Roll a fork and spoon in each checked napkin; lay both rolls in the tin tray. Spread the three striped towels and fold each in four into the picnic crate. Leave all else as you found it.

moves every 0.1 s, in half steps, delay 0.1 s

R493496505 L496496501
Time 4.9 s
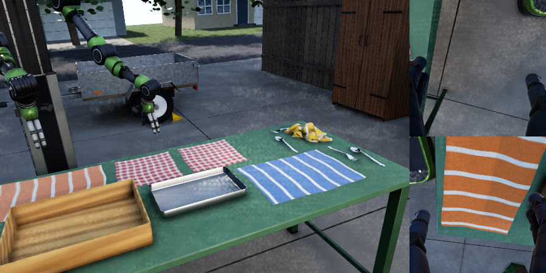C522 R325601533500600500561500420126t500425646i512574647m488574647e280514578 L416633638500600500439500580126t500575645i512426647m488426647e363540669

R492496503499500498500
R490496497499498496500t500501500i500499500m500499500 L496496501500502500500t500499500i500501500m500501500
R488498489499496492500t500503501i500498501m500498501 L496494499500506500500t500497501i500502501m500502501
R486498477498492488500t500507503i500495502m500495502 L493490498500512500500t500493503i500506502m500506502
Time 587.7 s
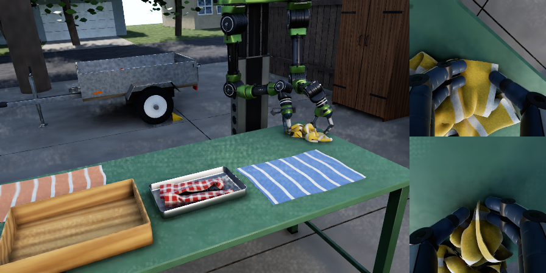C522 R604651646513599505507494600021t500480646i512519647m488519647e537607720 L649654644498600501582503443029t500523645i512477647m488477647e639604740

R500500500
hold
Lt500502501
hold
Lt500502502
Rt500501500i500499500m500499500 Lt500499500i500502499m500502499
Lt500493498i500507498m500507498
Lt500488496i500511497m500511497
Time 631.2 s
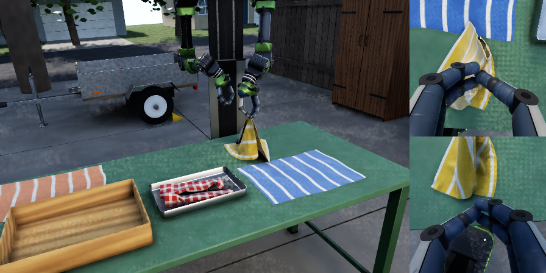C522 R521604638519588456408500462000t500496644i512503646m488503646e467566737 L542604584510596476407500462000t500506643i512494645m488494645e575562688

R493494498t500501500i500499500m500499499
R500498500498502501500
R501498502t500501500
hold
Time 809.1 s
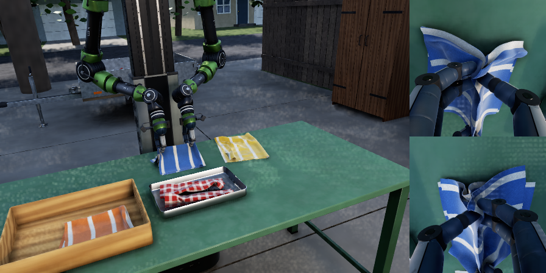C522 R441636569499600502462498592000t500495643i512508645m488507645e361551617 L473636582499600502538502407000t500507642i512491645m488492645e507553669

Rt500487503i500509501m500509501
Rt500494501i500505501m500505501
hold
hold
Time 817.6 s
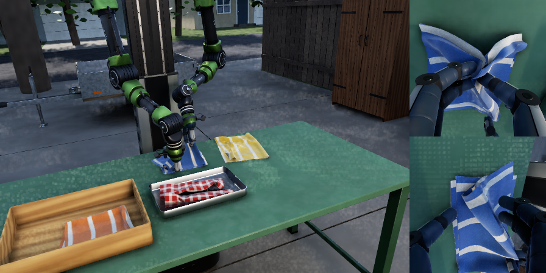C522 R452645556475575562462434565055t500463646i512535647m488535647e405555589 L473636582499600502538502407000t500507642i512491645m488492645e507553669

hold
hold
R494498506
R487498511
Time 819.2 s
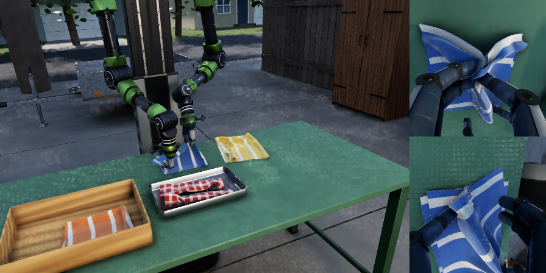C522 R445646565475575561465434567055t500463646i512535647m488535647e397557598 L473636582499600502538502407000t500507642i512491645m488492645e507553669

Rt500503500i500497500m500497500
Rt500505499
Rt500503500
Rt500506499i500495499m500495499
Rt500503500i500496500m500496500
Rt500504499i500497499
Rt500503500i500497500m500498500
Ri500498500m500498500
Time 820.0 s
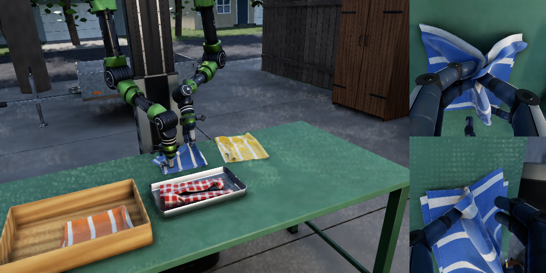C522 R445646565475575561465434567041t500471645i512529646m488529647e397557598 L473636582499600502538502407000t500507642i512491645m488492645e507553669

Rt500508498i500494499m500494498
Rt500501500i500499500m500499500
Rt500507498i500495499m500494499
Rt500498501i500500501m500500501
Rt500502500i500498500m500498500
Rt500500502i500499501m500498501
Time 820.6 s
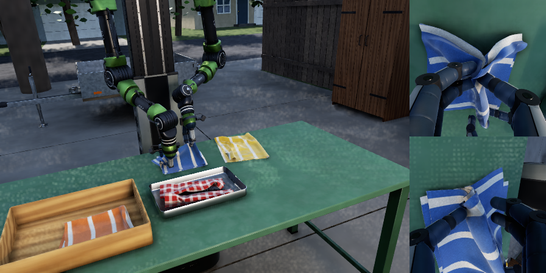C522 R445646565475575561465434567030t500477644i512524646m488524646e397557598 L473636582499600502538502407000t500507642i512491645m488492645e507553669

Rt500502500i500498500m500498500
Rt500508498i500493499m500493499
Rt500503500i500495500m500495500
Rt500499501i500499500m500499500
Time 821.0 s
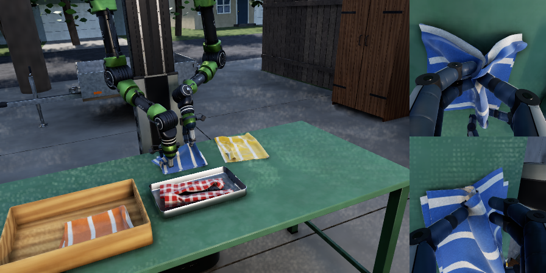C522 R445646565475575561465434567023t500481644i512521646m488521646e397557598 L473636582499600502538502407000t500507642i512491645m488492645e507553669

Rt500502500i500498500m500498500
Rt500510497i500493498m500493498
Rt500516494i500488496m500488496
Rt500513495
Rt500509497i500492498m500492498
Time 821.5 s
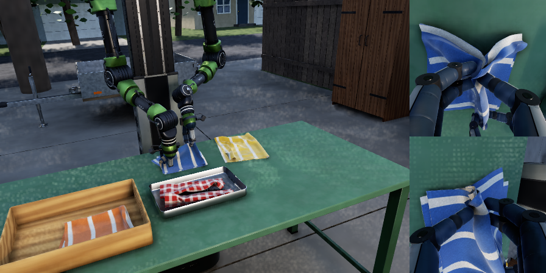C522 R445646565475575561465434567008t500489642i512514644m488514644e397557598 L473636582499600502538502407000t500507642i512491645m488492645e507553669

Ri500494499
Rm500495499
Rt500507497i500493498m500494498
hold
Rm500494498
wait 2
Rt500508497m500494498
hold
Ri500493498
Rm500493498
hold
Rt500509497i500492497
hold
Rt500509496m500493497
Rt500510496i500491497m500492497
hold
R499498503497500499500
R498496505492500496500i500490496
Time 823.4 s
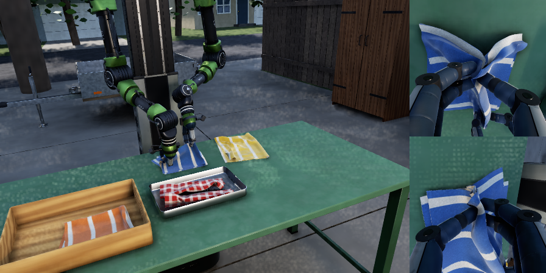C522 R445646565475575561465434567000t500493643i512511645m488509645e397557598 L473636582499600502538502407000t500507642i512491645m488492645e507553669

R496494508485502495500t500510495m500491496 L499498503
R493488511476502492500 L499496503
R492482513469504490500 L499494503
R490476514464504487500m500491497 L498492501
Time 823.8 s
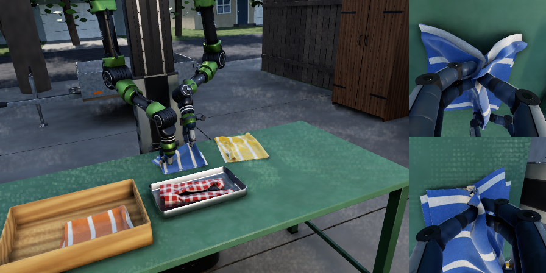C522 R445645565477580556464440572000t500493643i512511645m488509645e394557602 L473636582499600502538502407000t500507642i512491645m488492645e507553669

R492470513463504485500 L500490500
R491468512461504486500 L499486498
R493462511461504486500 L499480498
R493456511459504485500i500490496 L501472497m500508497
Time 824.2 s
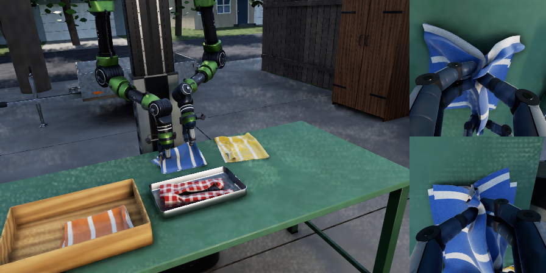C522 R444641567484591538462459583000t500493643i512510645m488509645e382556611 L473634582499600502538502407000t500507642i512491645m488492645e507553670

R493448511459504485500 L501464497497500499500
R494442508461504484500 L503456497
R496438506468504486500 L504452494
R497436503477502489500 L506446494i500509496
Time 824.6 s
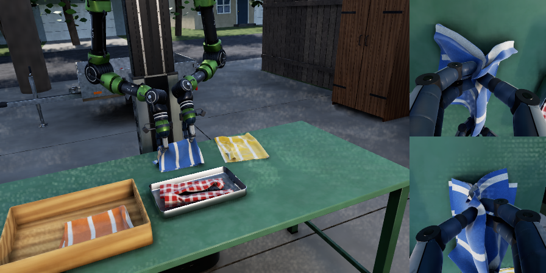C522 R443633568493599515462483591000t500493643i512510645m488509645e368553617 L473629581499600501538501407000t500507642i512491645m488492645e507553671

R502434499485502493500 L507442491
R504430494488500496500 L509436488
R509428488490500497500 L510432486
R511426483492500496500 L511428483
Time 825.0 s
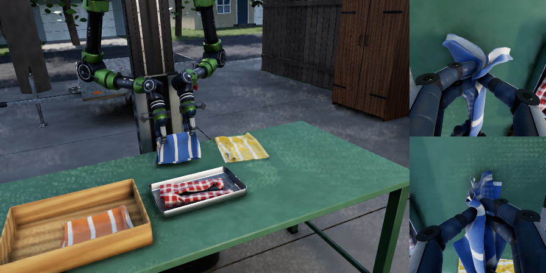C522 R443622567498600504462496593000t500493643i512510645m488508645e361551618 L475620580500600500538500407000t500507642i512491645m488492645e507552672

R512430481495500498500 L512428481
R514434478 L516432479
R519438474 L519438474
R523442469 L523444469
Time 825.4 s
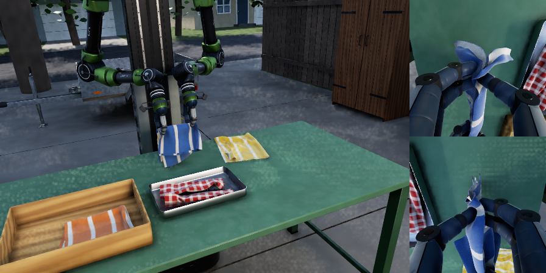C522 R445610564500600500462500593000t500493643i512510645m488508645e361551618 L477608577499600500538501407000t500507642i512491645m488492645e505553672

R527444463 L527446461
R529448456 L529450456
R530454458 L528456458
R523466464 L524466466499500498500
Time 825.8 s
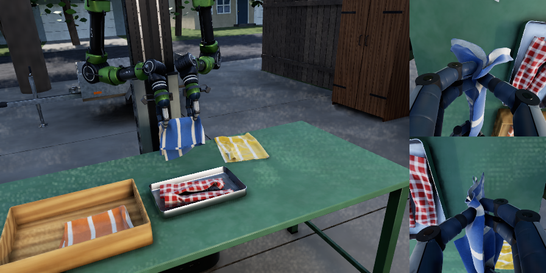C522 R449601558500600500462500593000t500493643i512510645m488508645e368553617 L481599571499600500538501407000t500507642i512491645m488492645e501554668

R515478478 L515478478
R507488489 L509488488
hold
hold
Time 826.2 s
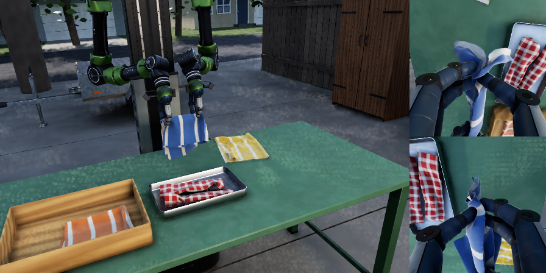C522 R453597553500600500462500593000t500493643i512510645m488508645e374555615 L484595566500600500538500407000t500507642i512491645m488492645e498555664

hold
hold
hold
hold
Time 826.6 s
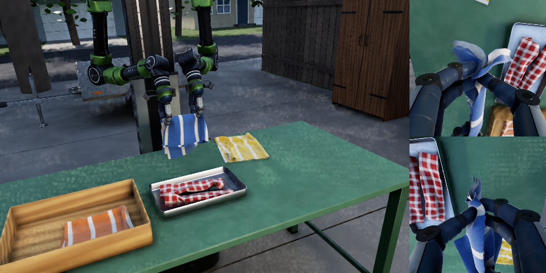C522 R453596553500600500462500593000t500493643i512510645m488508645e374555614 L484595566500600500538500407000t500507642i512491645m488492645e498555664

hold
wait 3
B500495500
B500487500
B500478500
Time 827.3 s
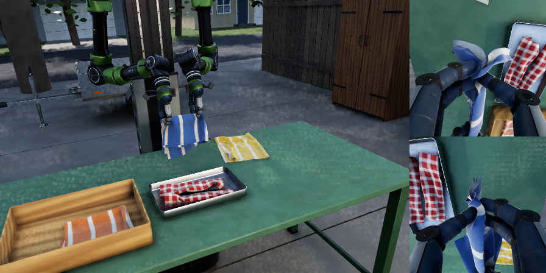C522 R452596553500600500462500593000t500493643i512510645m488508645e373555614 L483595566500600500538500407000t500507642i512491645m488492645e498555664

B500470500
B500461500
B500453500
B500447500
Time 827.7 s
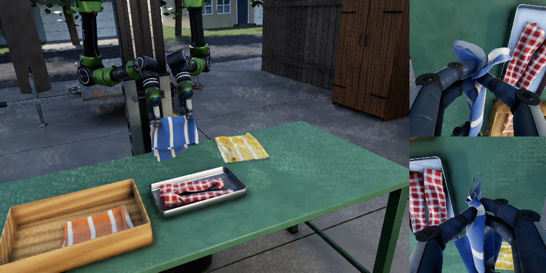C522 R439597548500600500462500593000t500493643i512510645m488508645e363555610 L471595560500600500538500407000t500507642i512491645m488492645e487555659

B500442500
B500437500
B500434500
B500432500
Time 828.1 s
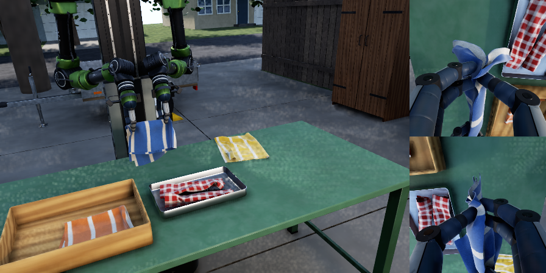C522 R417596538500600500462500593000t500493643i512510645m488508645e341555601 L448595551500600500538500407000t500507642i512491645m488492645e465555651

B500431500
L498498501 B500431500
B500433500
B500437500
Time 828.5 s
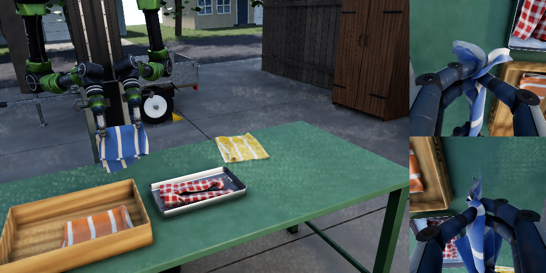C522 R390597527500600500462500593000t500493643i512510645m488508645e314555590 L421595540500600500538500407000t500507642i512491645m488492645e439555640

B500441500
B501447500
B501453500
B500460500
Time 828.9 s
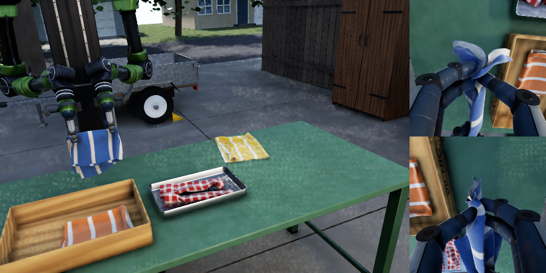C522 R367597518500600500462500593000t500493643i512510645m488508645e291555580 L399594531500600500538500407000t500507642i512491645m488492645e416555630

B499468500
B500477500
B500486500
hold
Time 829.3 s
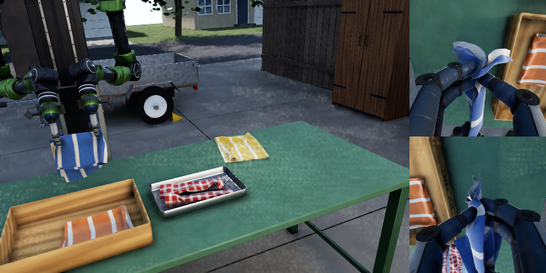C522 R356597513500600500462500593000t500493643i512510645m488508645e279555575 L387594526500600500538500407000t500507642i512491645m488492645e403555625

hold
hold
hold
hold
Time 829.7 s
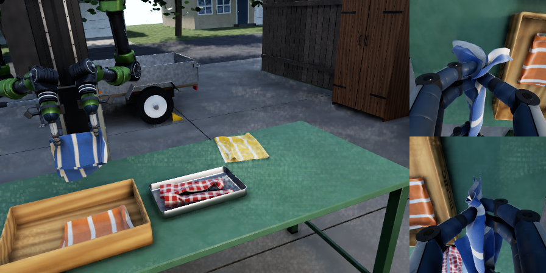C522 R357596513500600500462500593000t500493643i512510645m488508645e277555574 L388595526500600500538500407000t500507642i512491645m488492645e402555624

hold
hold
hold
hold
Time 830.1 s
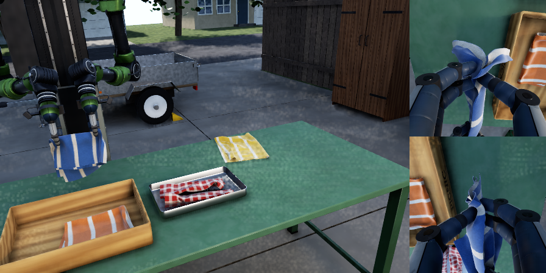C522 R356597513500600500462500593000t500493643i512510645m488508645e277555575 L387595526500600500538500407000t500507642i512491645m488492645e402555624

hold
hold
hold
R501498497 L501500497
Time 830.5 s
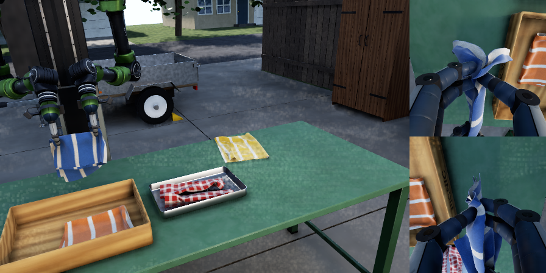C522 R356597513500600500462500593000t500493643i512510645m488508645e277555574 L388595526500600500538500407000t500507642i512491645m488492645e402555624

R505498490 L505498490
R512498479 L512498479
R518498466 L518498466
R527496450 L527500450
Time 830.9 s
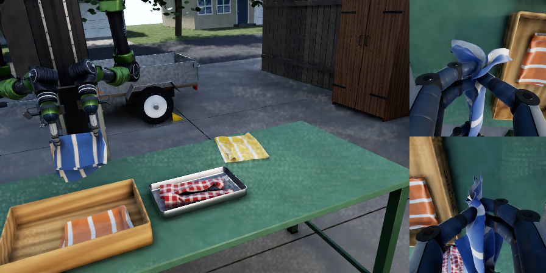C522 R357596511500600500462500593000t500493643i512510645m488508645e279555574 L389594524500600500538500407000t500507642i512491645m488492645e401555623

R533494437497500499500 L533500437497500499500
R538494427 L538498427
R539496425496500499500 L539500425
R539496423496500499500 L539500425495500498500
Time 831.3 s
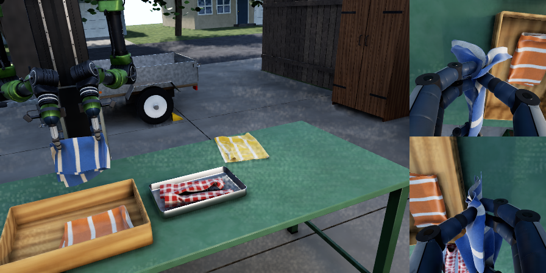C522 R363596501500600500462500593000t500493643i512510645m488508645e287556569 L394595513500600500538500407000t500507642i512491645m488492645e398556615

R537496425495500498500 L537500425
R537496425495500498500 L537498425495500498500
R535496426495500498500 L537498425495500498500
R535498424493500498500 L537498423493500498500
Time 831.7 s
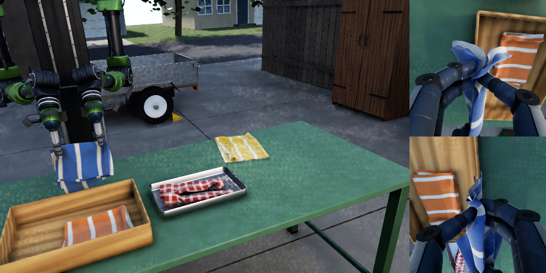C522 R369596488501600498462503593000t500493643i512510645m488508645e297557562 L400595500501600498537498407000t500507642i512491645m488492645e397557604

R534498422492500496500 L535498424492500496500
R534498422492500496500 L534498422492500496500
R533498420492500496500 L532500421492500496500
R533502418490500495500 L535502418490500497500
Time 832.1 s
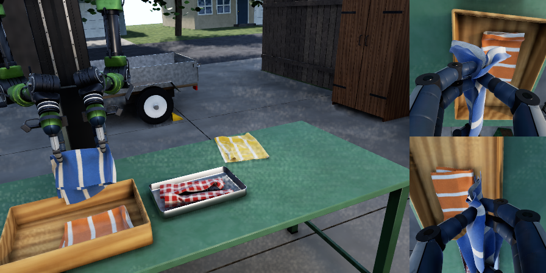C522 R375596474502600494462506592000t500493643i512509645m488508645e305556554 L406595487502600494537494407000t500507642i512491645m488492645e397556593

R533506414487500494500 L536506415488500496500
R535510413485500495500 L535508413485500495500
R535512413485500493500 L535512413485500493500
R534514416483500493500 L534514416485500493500
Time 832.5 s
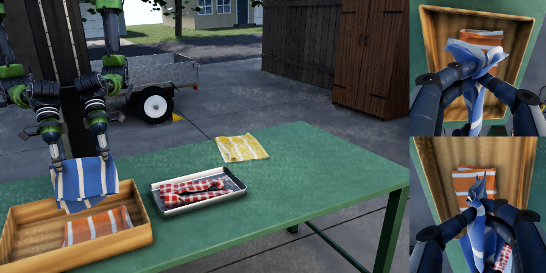C522 R381597460505599488463513592000t500493643i512509645m488508645e312554546 L412596473505599488537487408000t500507642i512491645m488492645e398554583

R532516421482500491500 L533516420483500493500
R529518431483500493500 L529518431483500493500
R524520441483500493500 L524520441481500494500
R519522453485500493500 L519524453480500492500
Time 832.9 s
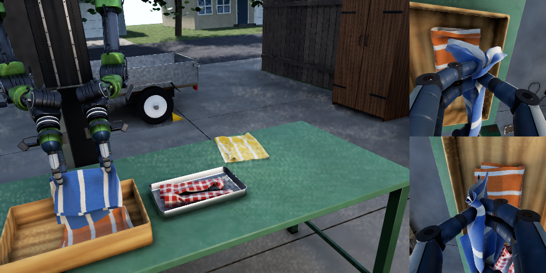C522 R386600446508597479463523590000t500493643i512509645m488508645e317551539 L418599459508598480537478410000t500507642i512491645m488492645e399551574

R516524462485500495500 L515524465480500492500
R510518480490500495500 L507518478
L503508490
hold
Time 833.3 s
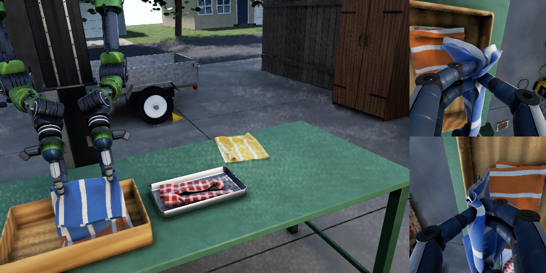C522 R389604440511595472464530588000t500493643i512509645m488508645e319549536 L420603453512595471536469412000t500507642i512491645m488492645e400550571

hold
hold
hold
hold
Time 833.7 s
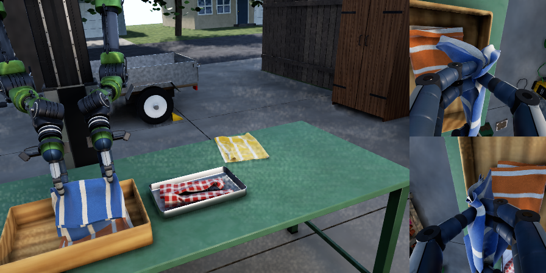C522 R389604440512595472464531588000t500493643i512509645m488508645e319550536 L420603452512595470536468412000t500507642i512491645m488492645e400550571

hold
L499498504
R499496503
hold
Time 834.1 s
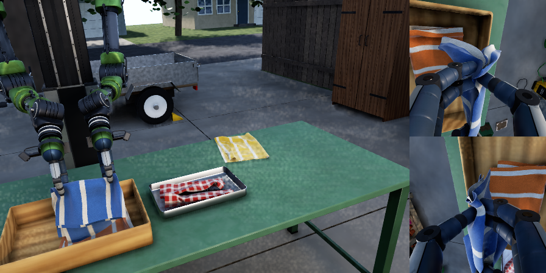C522 R389604440512595472464531588000t500493643i512509645m488508645e319550536 L420603453512595470536468412000t500507642i512491645m488492645e400550571

hold
hold
hold
hold
